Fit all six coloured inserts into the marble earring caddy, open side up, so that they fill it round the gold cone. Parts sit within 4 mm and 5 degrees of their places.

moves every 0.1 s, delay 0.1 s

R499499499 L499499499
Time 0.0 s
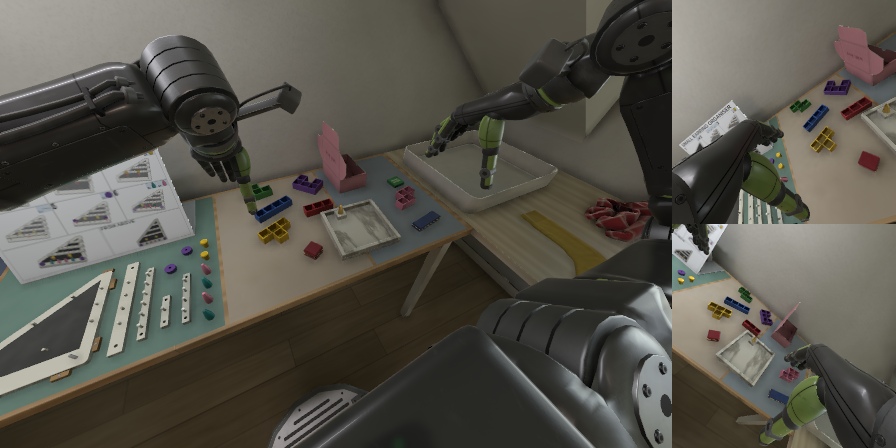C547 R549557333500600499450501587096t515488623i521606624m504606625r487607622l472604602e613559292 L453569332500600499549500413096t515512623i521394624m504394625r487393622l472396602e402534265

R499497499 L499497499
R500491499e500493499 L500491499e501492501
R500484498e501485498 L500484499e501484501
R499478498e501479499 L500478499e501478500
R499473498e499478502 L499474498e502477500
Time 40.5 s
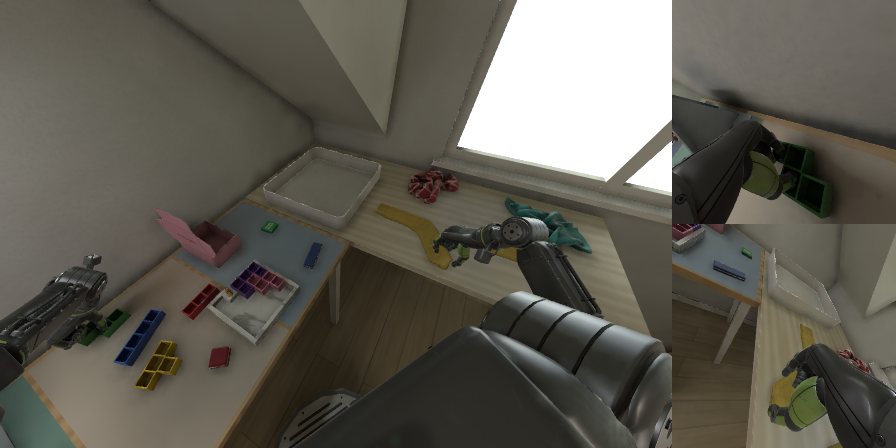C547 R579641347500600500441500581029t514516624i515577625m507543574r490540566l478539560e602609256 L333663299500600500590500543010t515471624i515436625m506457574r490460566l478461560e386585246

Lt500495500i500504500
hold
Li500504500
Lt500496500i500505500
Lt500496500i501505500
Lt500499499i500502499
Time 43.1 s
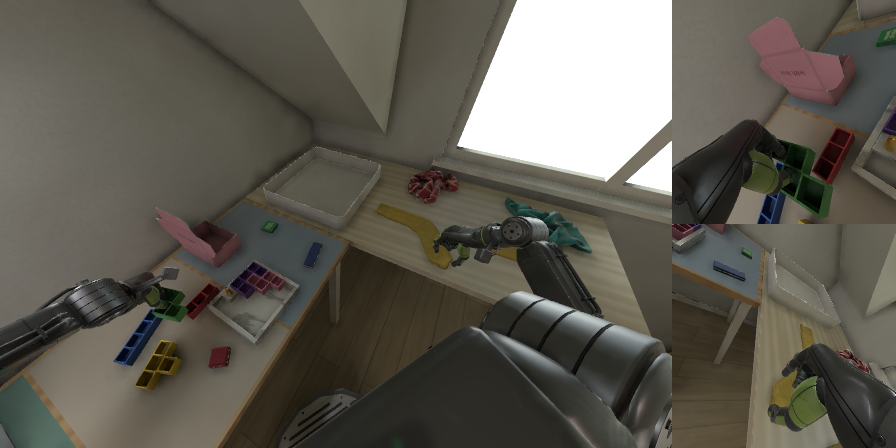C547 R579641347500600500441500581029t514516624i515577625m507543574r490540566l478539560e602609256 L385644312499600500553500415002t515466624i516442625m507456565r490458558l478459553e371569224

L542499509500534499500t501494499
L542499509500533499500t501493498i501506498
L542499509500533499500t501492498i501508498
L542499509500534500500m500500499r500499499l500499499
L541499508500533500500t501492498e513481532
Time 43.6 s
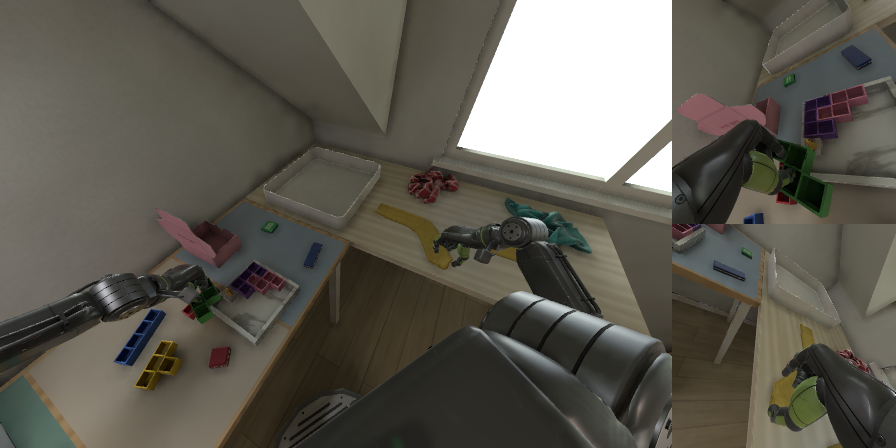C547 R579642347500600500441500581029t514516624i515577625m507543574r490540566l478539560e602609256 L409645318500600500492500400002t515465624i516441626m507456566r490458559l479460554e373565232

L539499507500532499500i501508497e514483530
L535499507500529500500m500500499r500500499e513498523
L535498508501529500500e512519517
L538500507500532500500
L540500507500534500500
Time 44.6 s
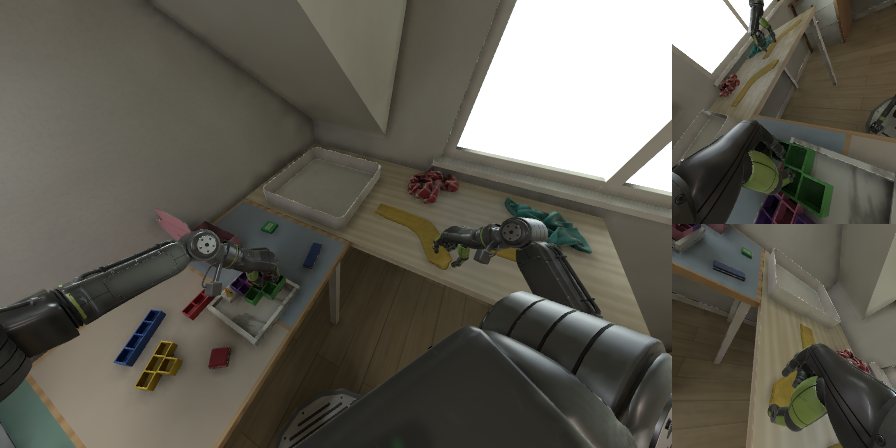C547 R578642347500600500441500581029t514516624i515577625m507543574r490540566l478539560e601609256 L451649328500600500404500470001t515465625i516442626m507456565r490458558l478459553e395578260

L501509499t501493498i501506498
L499504498500501500500t501495499i501505499m500500501r500500501
Lm500500502l501501501
Lr500501502
Lm500500502l500501501
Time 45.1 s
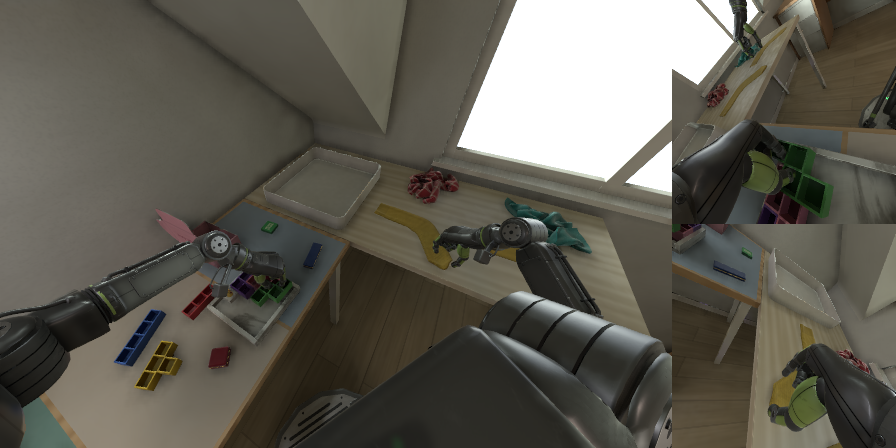C547 R578642347500600500441500581029t514516624i515577625m507543574r490540566l478539560e602610256 L452652328500600500403500475002t515466625i516442626m507456566r490458559l479459553e397581260

L500499500499499500500
L500500501497497500500
L500502501497497499500
L499504500
L499505499499500500500
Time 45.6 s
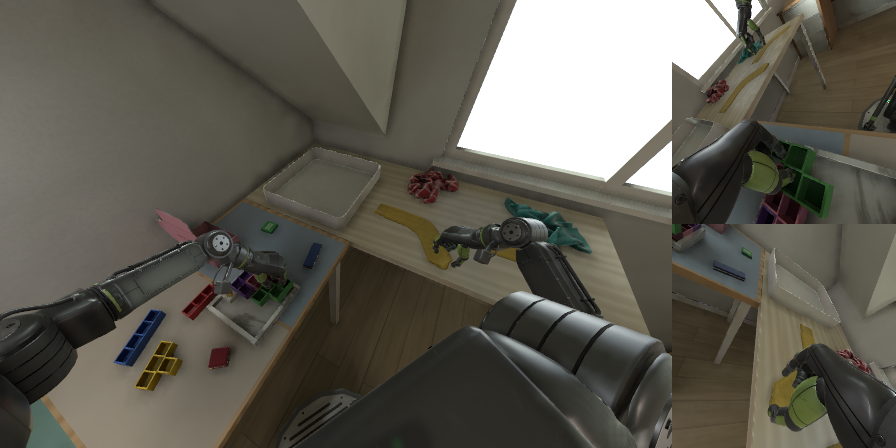C547 R578642347500600500441500581029t514516624i515577625m507543574r490540566l478539560e601609256 L453654329501600497404500472002t515466625i516442626m507456568r490459560l478460554e399582261

L498504500
L499504500
L499504499
L499504499e501500501
L499504499e502500502
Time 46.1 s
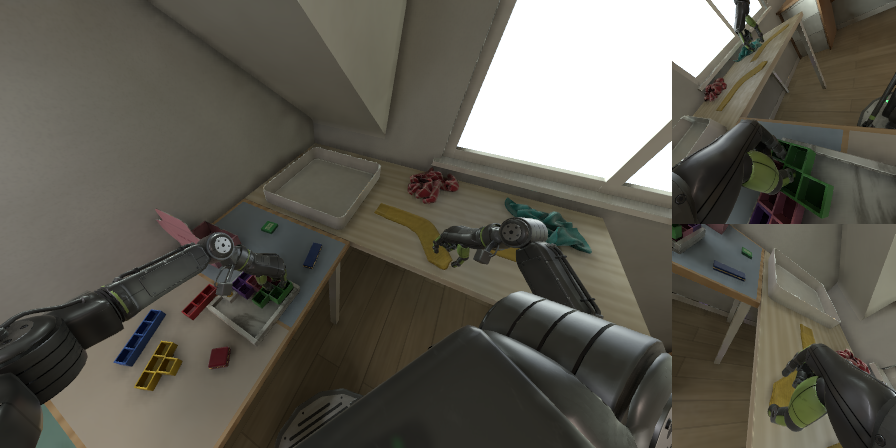C547 R578642347500600500441500581029t514516624i515577625m507543574r490540566l478539560e602609256 L452656329501600496404500472002t515466625i516442626m507456568r490459560l478460554e400583262

L501504499
L501504499
L501505500
L501505500
L501504499
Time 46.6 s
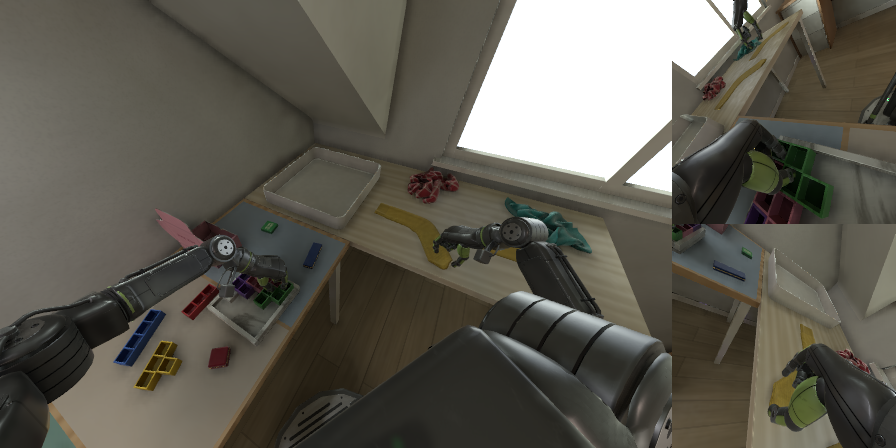C547 R578642347500600500441500581029t514516624i515577625m507543574r490540566l478539560e602609256 L453659329501600496404500472002t515466625i516442626m507456568r490459560l478460554e401584262

L500502499
L500501499
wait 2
Lt500496499i500503499
Lt500499500i500501500
Lt500502500i500498500
Lt500504500i500496500
Lt500506500i499493500m500500501r500500501l500500501
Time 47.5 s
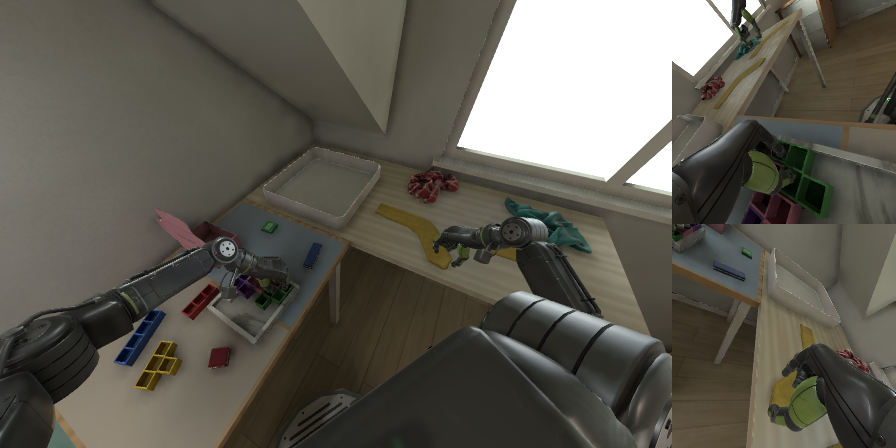C547 R578642347500600500441500581029t514516624i515577625m507543574r490540566l478539560e602609256 L453661329501600496404499472004t515468625i516441626m507456568r490459560l478460554e402585263

Li499494500m500501503r500500502l501501502
Lt500502499m500501504r500502503l501501504
Lt500500499i500499499m500501504r500502503
Lt500499500r500501503
Lt500499500i500501500m499500502l500500502
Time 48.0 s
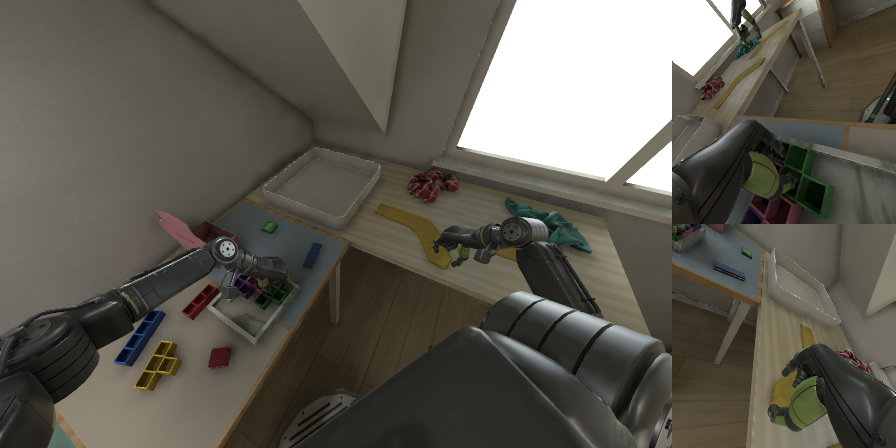C547 R578642347500600500441500581029t514516624i515577625m507543574r490540566l478539560e602609256 L453661329501600496404499472011t515472624i515435625m507457573r490461564l479461558e402585262

hold
Lr500499501
L499496499r500499501
L499491499
L498485499
L495477498501498500500
L492475497501497500500
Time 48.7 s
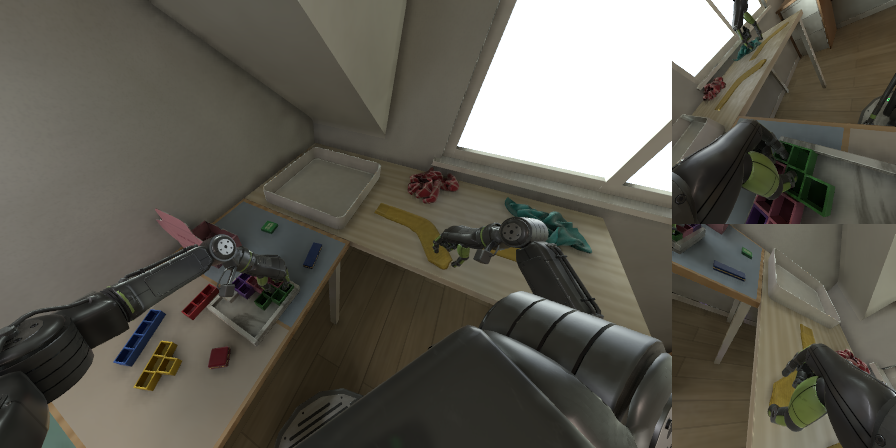C547 R578642347500600500441500581029t514516624i515577625m507543574r490540566l478539560e602609256 L452656329501600496404499472010t515471624i515435626m506457574r490460566l479461560e399582261

L494484498500497500500
hold
hold
hold
L500494499t500508500i500492500e499494502
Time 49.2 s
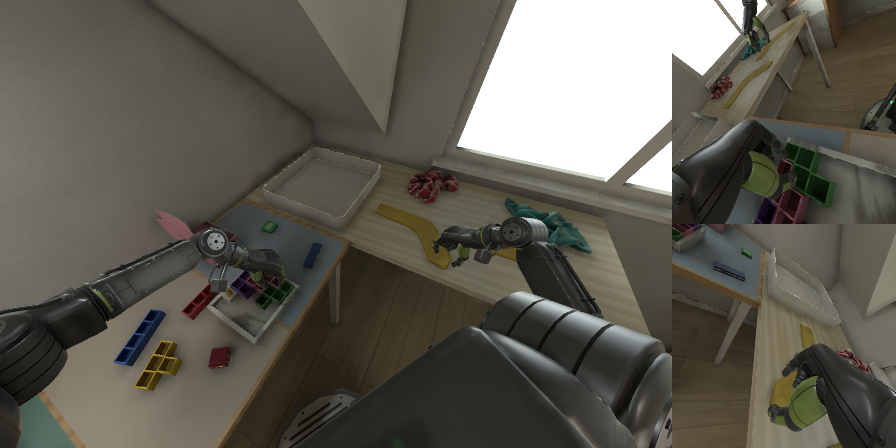C547 R578642347500600500441500581029t514516624i515577625m507543574r490540566l478539560e602609256 L450651329501600497405499468010t515471624i515435626m506457574r490460566l479461560e397580261

L498490499t500513500i500487500e497492500
L491488498500497500500e492491496
L482489497501493500500e486491490
L465493494501486500500e477491481
L450497492501480500500e471490472
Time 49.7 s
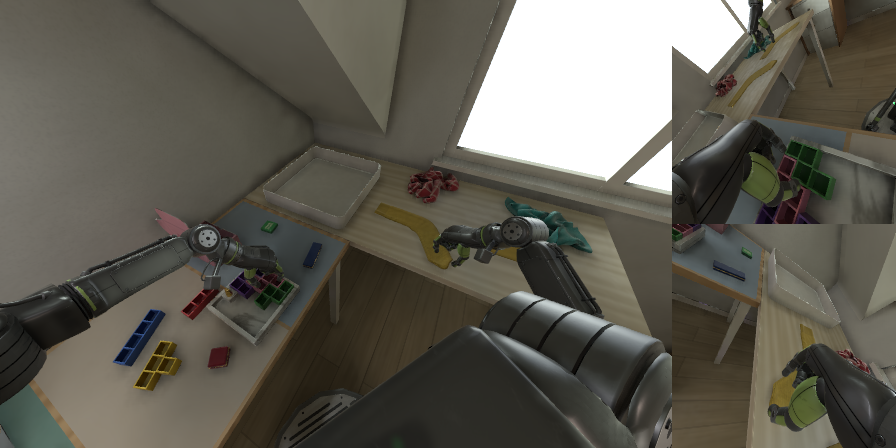C547 R578641347500600500441500581029t514516624i515577625m507543574r490540566l478539560e602609256 L447647329501600497407499464028t515483624i515423626m506457574r490460566l479461560e393576259

L441499491501476500500
L439499491501474500500
L439501491501474501500
L440503492501475501500e483492474
L446510492501478501500e488496479
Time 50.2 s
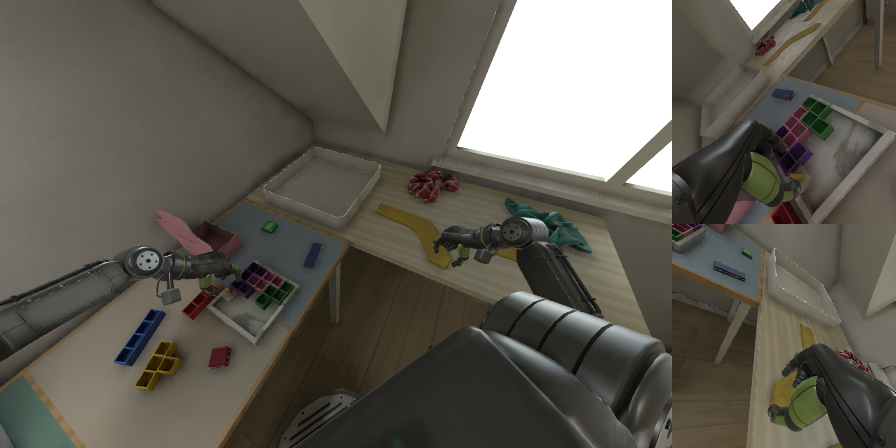C547 R579642347500600500441500581029t514516624i515577625m507543574r490540566l478539560e602609256 L413647324501600499435500424029t515484624i515422626m506457574r490460566l479461560e377570238

L453517493500481501500e493503485
L470520495500488501500e498508492
L486515498500494501500
L497508499
hold
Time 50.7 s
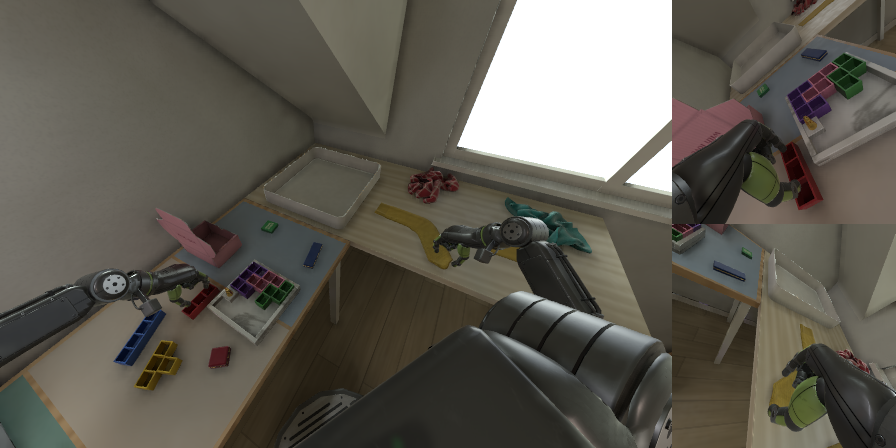C547 R579641347500600500441500581029t514516624i515577625m507543574r490540566l478539560e602609256 L396655322500600500456500410029t515484624i515422626m506457574r490460566l479461560e376573234

hold
L500498499
L499499499
L498502499
L499505499501501499500
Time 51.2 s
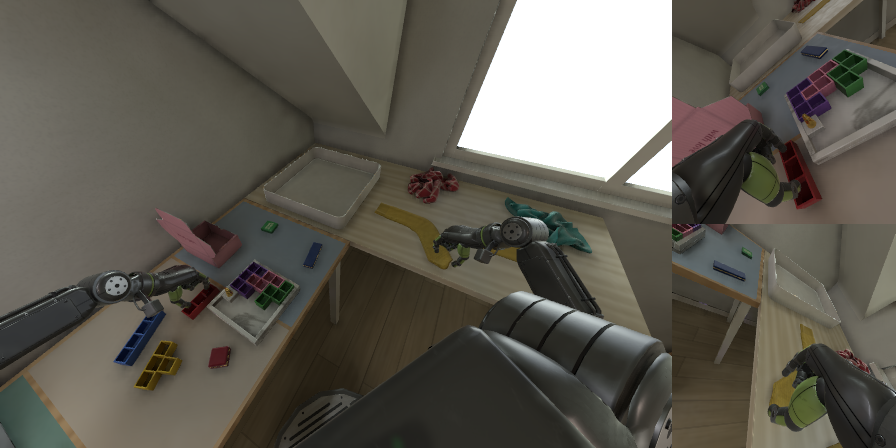C547 R579641347500600500441500581029t514516624i515577625m507543574r490540566l478539560e602609256 L395655322500600500456500410029t515484624i515422626m506457574r490460566l479461560e376573234

L499508499
L500511499
L500510499
L500510499
L499507499
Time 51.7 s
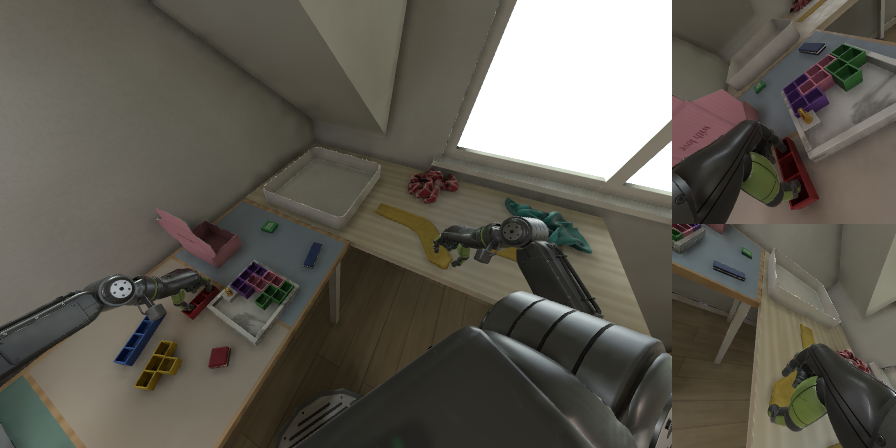C547 R579641347500600500441500581029t514516624i515577625m507543574r490540566l478539560e602609256 L395660322501600500455501411029t515484624i515422626m506457574r490460566l479461560e377577235

L500505499
hold
hold
hold
Lt500494500i500505500
hold
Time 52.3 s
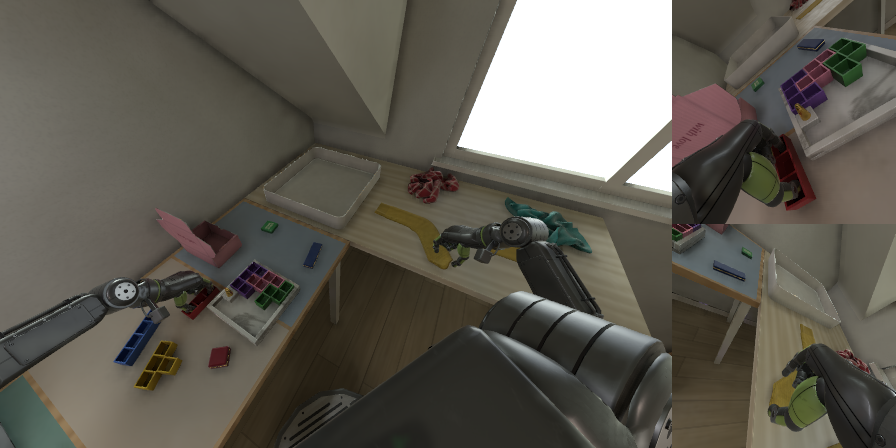C547 R579641347500600500441500581029t514516624i515577625m507543574r490540566l478539560e602609256 L395663322501600500455501411029t515484624i515422626m506457574r490460566l479461560e378579235

Li500506500
Lt500496500i500506500
Lt500496500i500506500
Lt500499500i500503499
Lt500495499i500506498m500500499r500500499l500500499
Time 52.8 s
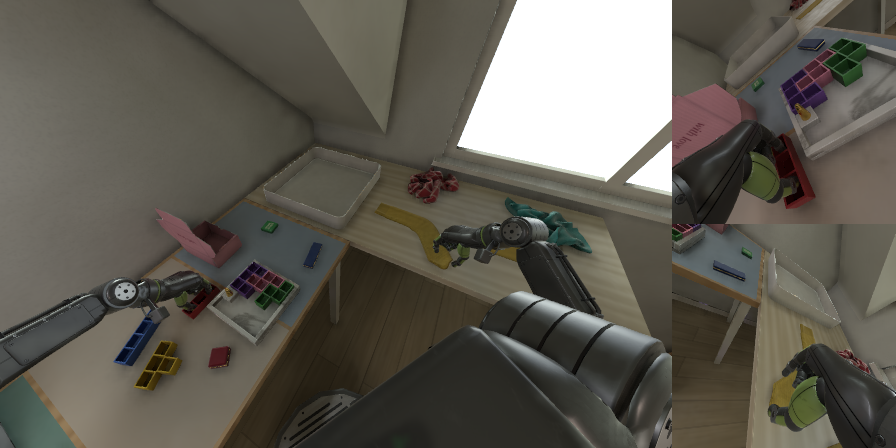C547 R579641347500600500441500581029t514516624i515577625m507543574r490540566l478539560e602609256 L395663322501600501455501411020t515478625i515429626m506457574r490460566l479461560e378579235

Lt501490498i501510498m501500497r500500497l501500497
L500495499t501488498i501511498
L500488499t501488497i501512497m500500497r500500497l501499497
L502477498i501512497m500500497r500500497
L507466497m500500497l500500498e492474498
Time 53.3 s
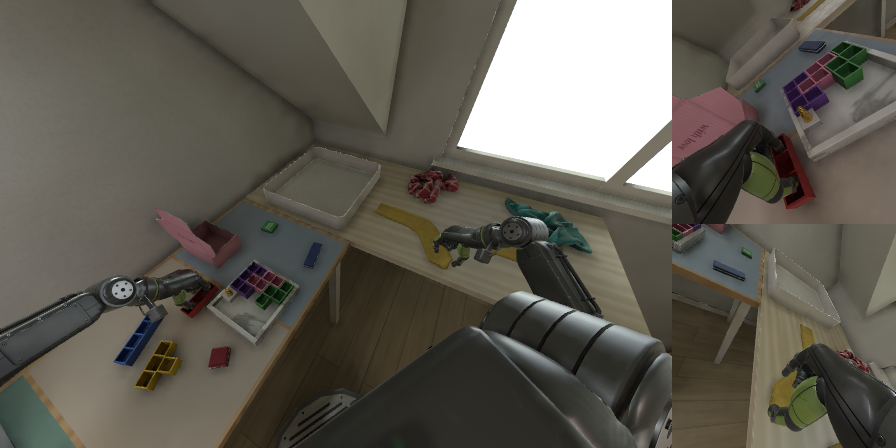C547 R579641347500600500441500581029t514516624i515577625m507543574r490540566l478539560e602609256 L396658322501600501455501411019t515478624i515431625m506457569r490460562l479460556e376576234

L520460494m500500497r500500497l500500498
L538459490500501500500
L551465486500502500500t500488498m500500497r500499497l500499498
L558474484500502500500
L561487483499502500500
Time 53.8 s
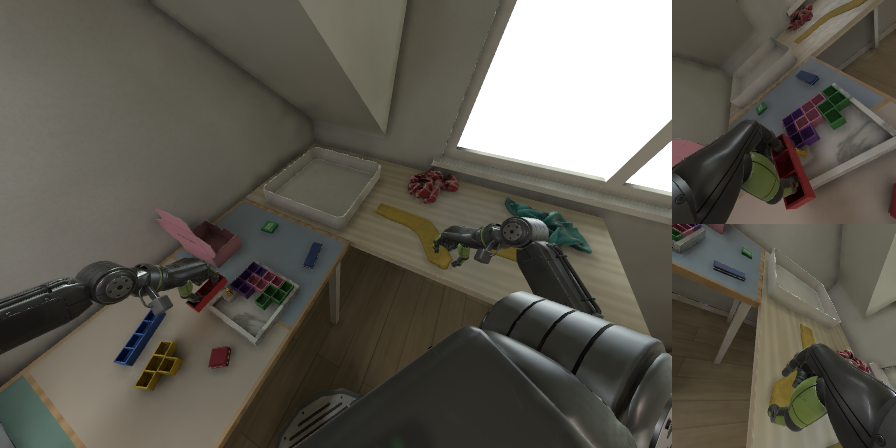C547 R579642347500600500441500581029t514516624i515577625m507543574r490540566l478539560e602609256 L413641318500600501453501412019t515478624i515431625m507457565r490459558l479460553e374561234

L560501483499502500500m500499498r500499499l500499498
L556513485
L548523487500501499500
L534525490m500499499r499499499
L518522494e507520507
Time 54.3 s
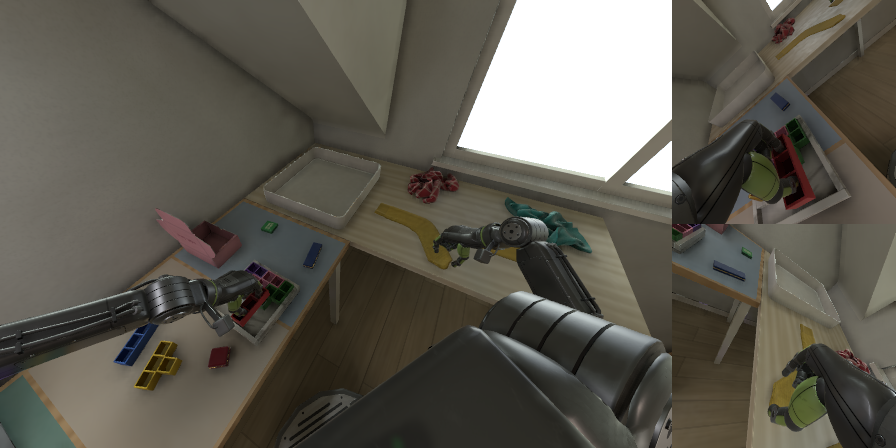C547 R578642347500600500441500581029t514516624i515577625m507543574r490540566l478539560e602609256 L443646310500600499450499413019t515478624i515431625m507456563r490458557l478459551e378565242

L505514498501500500500
L501506499
hold
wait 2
L499501498
L499502497499501500500
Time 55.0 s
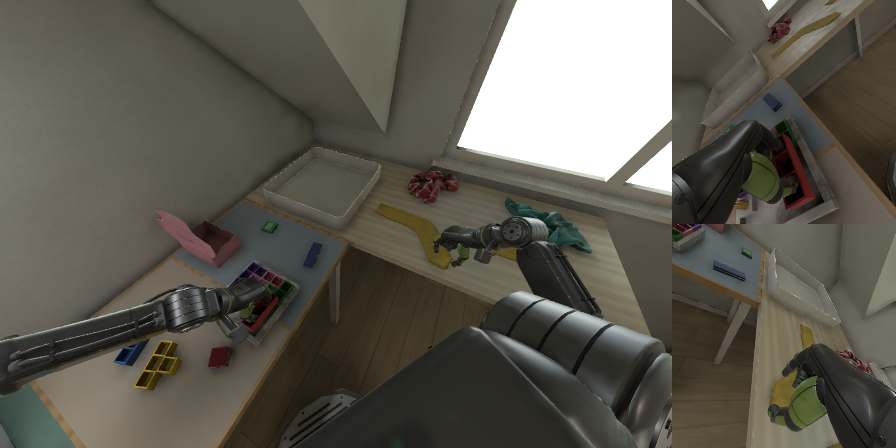C547 R578642347500600500441500581029t514516624i515577625m507543574r490540566l478539560e602609256 L446652310500600500450500413020t515478624i515431625m507455562r490458556l478459551e380571244

L499503496
L499503497
L499504498
L500504499
L500504500500501500500
